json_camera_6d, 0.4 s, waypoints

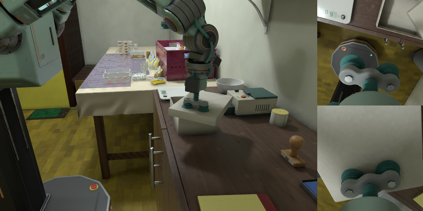R 104 8 622, 0 92 38, 87 19 -45, 0. L 23 -273 779, 2 92 39, 10 38 -92, 40. Camera 368, -2 -92 -39
{"right": {"position": [0.104, 0.008, 0.622], "rotation": [0.490, -0.334, 0.805, 0.872, 0.189, -0.452], "gripper": 0.000}, "left": {"position": [0.023, -0.273, 0.779], "rotation": [0.995, -0.052, 0.084, 0.097, 0.385, -0.918], "gripper": 0.040}}

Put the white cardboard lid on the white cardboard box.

{"right": {"position": [0.112, -0.014, 0.678], "rotation": [0.134, -0.381, 0.915, 0.991, 0.049, -0.125], "gripper": 0.000}, "left": {"position": [0.023, -0.273, 0.779], "rotation": [0.995, -0.052, 0.084, 0.097, 0.384, -0.918], "gripper": 0.040}}
